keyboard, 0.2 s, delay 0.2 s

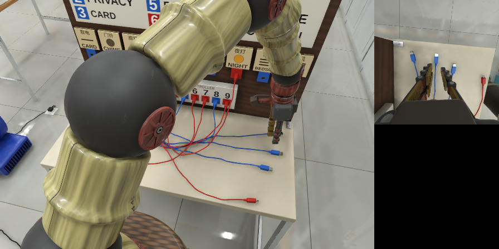R 300 714 585, 11 99 -2, -10 -1 -99, 24. Camera 820, -1 74 67, 100 1 0

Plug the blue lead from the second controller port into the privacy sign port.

> d2 f16 e1
